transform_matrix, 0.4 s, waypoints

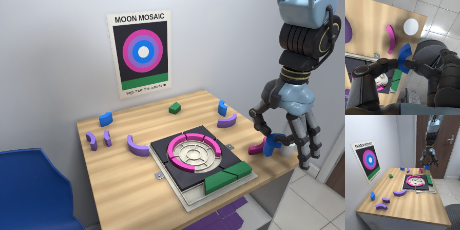R 513 -194 94, 1 1 -100, -94 -35 -1, 12, tips 0 -21 158, 30 100 173, 0 14 160, -30 101 173. Base. Camera 161 209 470, 80 -25 -55, -30 -95 -1
matrix: 0.350 -0.937 0.011 0.513 -0.937 -0.350 0.005 -0.194 -0.001 -0.012 -1.000 0.094; gripper: 0.012; thumb: 0.000 -0.021 0.158; index: 0.030 0.100 0.173; middle: 0.000 0.014 0.160; ring: -0.030 0.101 0.173
base: 0.000 0.000 0.000

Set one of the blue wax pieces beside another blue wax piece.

matrix: 0.350 -0.937 0.009 0.577 -0.937 -0.350 0.005 -0.189 -0.002 -0.010 -1.000 0.095; gripper: 0.000; thumb: 0.000 -0.017 0.156; middle: 0.000 0.009 0.158; ring: -0.030 0.100 0.173
